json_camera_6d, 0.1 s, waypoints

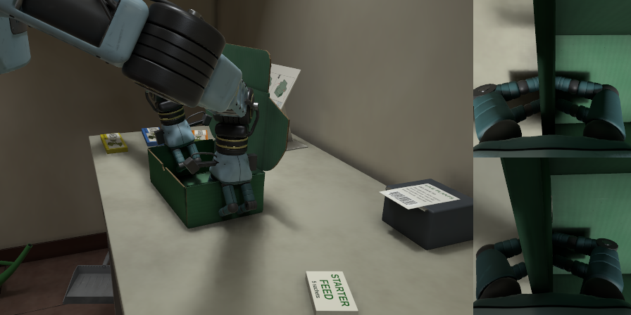R -17 115 841, -5 95 30, -43 -29 85, 4, tips 19 -15 108, 19 6 108, -19 6 108, -19 -14 108. L -121 37 1039, 18 90 39, 43 29 -86, 5, tips 19 6 105, 19 -15 104, -19 -15 105, -19 13 105. Base. Camera 391, 1 -94 -33
{"right": {"position": [-0.017, 0.115, 0.841], "rotation": [-0.900, 0.084, -0.428, -0.433, -0.292, 0.853], "gripper": 0.004, "thumb": [0.019, -0.015, 0.108], "index": [0.019, 0.006, 0.108], "middle": [-0.019, 0.006, 0.108], "ring": [-0.019, -0.014, 0.108]}, "left": {"position": [-0.121, 0.037, 1.039], "rotation": [0.886, -0.321, 0.334, 0.427, 0.287, -0.857], "gripper": 0.005, "thumb": [0.019, 0.006, 0.105], "index": [0.019, -0.015, 0.104], "middle": [-0.019, -0.015, 0.105], "ring": [-0.019, 0.013, 0.105]}, "base": [0.000, 0.000, 0.000]}

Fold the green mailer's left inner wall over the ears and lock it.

{"right": {"position": [-0.017, 0.122, 0.841], "rotation": [-0.901, 0.068, -0.429, -0.429, -0.300, 0.852], "gripper": 0.000, "thumb": [0.019, -0.011, 0.106], "index": [0.019, 0.000, 0.104], "middle": [-0.019, 0.001, 0.104], "ring": [-0.019, -0.008, 0.104]}, "left": {"position": [-0.121, 0.046, 1.043], "rotation": [0.886, -0.329, 0.327, 0.424, 0.291, -0.857], "gripper": 0.003, "thumb": [0.019, 0.006, 0.106], "index": [0.019, -0.014, 0.104], "middle": [-0.019, -0.014, 0.105], "ring": [-0.019, 0.013, 0.105]}, "base": [0.000, 0.000, 0.000]}
